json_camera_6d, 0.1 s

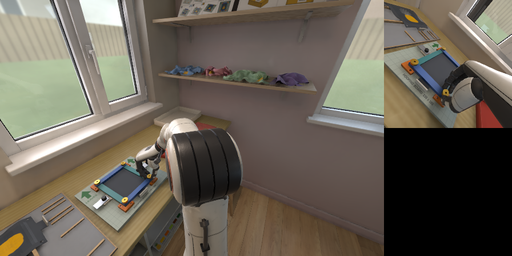R -220 243 767, 0 87 49, -96 -13 24, 16, tips 22 48 176, 34 86 178, 8 85 177, -15 61 80, -31 59 72. Base. Camera 1452, 0 -87 -49
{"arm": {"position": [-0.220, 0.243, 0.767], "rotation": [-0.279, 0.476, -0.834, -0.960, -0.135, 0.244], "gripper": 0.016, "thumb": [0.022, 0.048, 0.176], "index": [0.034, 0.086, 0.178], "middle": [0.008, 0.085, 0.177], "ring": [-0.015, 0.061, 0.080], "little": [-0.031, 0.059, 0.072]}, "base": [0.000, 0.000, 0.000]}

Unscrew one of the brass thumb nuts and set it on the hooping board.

{"arm": {"position": [-0.220, 0.244, 0.768], "rotation": [0.093, 0.485, -0.870, -0.996, 0.047, -0.080], "gripper": 0.001, "thumb": [0.022, 0.062, 0.172], "index": [0.032, 0.077, 0.175], "middle": [0.009, 0.079, 0.174], "ring": [-0.015, 0.061, 0.079], "little": [-0.030, 0.059, 0.073]}, "base": [0.000, 0.000, 0.000]}
